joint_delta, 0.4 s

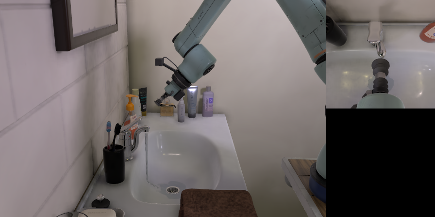R joints 51 36 3 101 72 32 57, 719 -453 1046, 70 1 -71, 17 -97 16, 40. Camera 614 611 1367, 8 -95 -30, -100 -8 0

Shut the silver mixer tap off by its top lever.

R502507501491504499498500
